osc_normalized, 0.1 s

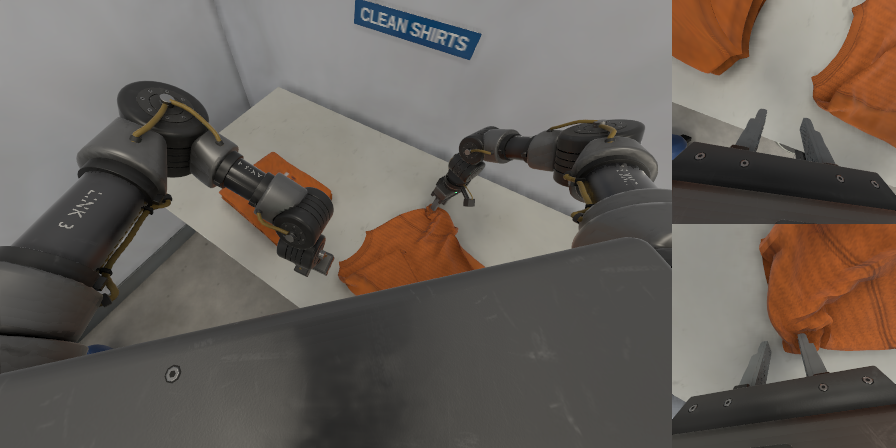R 499 -485 26, 0 0 -100, -32 95 0, 39. L 333 3 142, 17 -5 -98, -59 -81 -6, 48. Base. Head -12 62. Camera 113 -14 765, 46 -10 -88, -21 -98 0

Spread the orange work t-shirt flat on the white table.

[0.002, 0.000, -0.014, 0.000, 0.000, 0.000, 0.29, 0.000, 0.000, 0.000, 0.000, 0.000, 0.000, 0.13, 0.000, 0.000, 0.000, 0.000, 0.000]
